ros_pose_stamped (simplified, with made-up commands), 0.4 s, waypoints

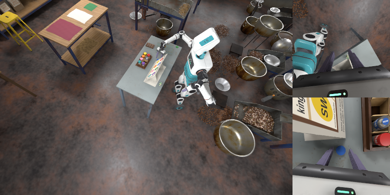R 466 -354 44, 14 17 -98, 76 -65 0, 64. L 262 376 356, 15 -26 -95, 87 50 0, 57. Base. Camera 820 1051 1615, -8 -42 -91, -100 4 7
right_pose: {position: {x: 0.4664, y: -0.3539, z: 0.0441}, orientation: {x: -0.903, y: -0.416, z: -0.101, w: 0.047}}
right_gripper: {position: 0.0637}
left_pose: {position: {x: 0.2625, y: 0.3756, z: 0.3561}, orientation: {x: 0.496, y: 0.855, z: -0.077, w: 0.130}}
left_gripper: {position: 0.0571}
base: {forward: 0.0000, left: 0.0000, turn_left: 0.000}

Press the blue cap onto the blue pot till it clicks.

right_pose: {position: {x: 0.4664, y: -0.3539, z: 0.0181}, orientation: {x: -0.903, y: -0.416, z: -0.100, w: 0.048}}
left_pose: {position: {x: 0.2629, y: 0.3761, z: 0.3569}, orientation: {x: 0.495, y: 0.855, z: -0.077, w: 0.130}}
base: {forward: -0.0001, left: 0.0000, turn_left: 0.001}
